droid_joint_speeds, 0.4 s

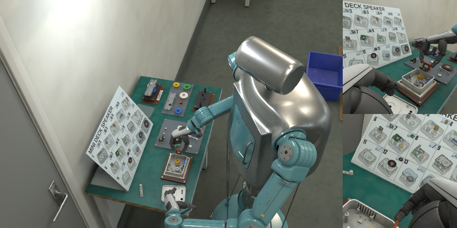R joints -21 16 -15 127 -12 -63 61, 337 -202 890, 17 29 -94, 86 -50 0, 17, tips 15 24 124, 16 69 125, 7 45 63. L joints 35 22 -38 67 93 -80 -28, 390 78 927, -64 -38 -67, -51 86 0, 96, tips 15 12 123, 21 -106 124, 4 -106 125. Torso joints 427. Base. Camera 556 856 2367, -12 -65 -75, -97 25 -6

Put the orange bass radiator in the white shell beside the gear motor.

[0.00, -0.01, -0.01, -0.07, -0.03, 0.07, 0.02, 0.98, 0.000, 0.000, 0.000, 0.000, 0.000, 0.000, 0.000, 0.000, 0.000, 0.00, 0.00, 0.00, 0.00, 0.00, 0.00, 0.00, 0.00, 0.000, 0.000, 0.000, 0.000, 0.000, 0.000, 0.000, 0.000, 0.000, 0.000, 0.000, 0.000, 0.000]
